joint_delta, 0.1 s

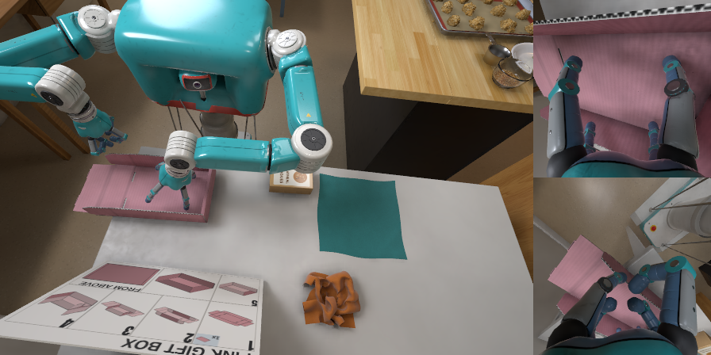R joints 77 64 -51 133 99 -99 -8, 348 -209 851, 0 1 -100, -6 100 1, 6, tips 0 0 123, 19 0 91, 0 19 91, -19 0 91. L joints 87 35 -69 103 -93 72 -137, 436 -13 801, 3 -36 -93, -75 61 -26, 126, tips 0 73 123, 72 0 124, 0 -73 123, -72 0 124. Torso joints 279. Base. Camera 726 267 1488, -47 -1 -88, -13 99 5

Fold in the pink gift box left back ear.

R495502498502495503498501t500500500i500500500m500500500r500500500 L496507500503500499496500t500500500i500500500m500500500r499500500 B500500500
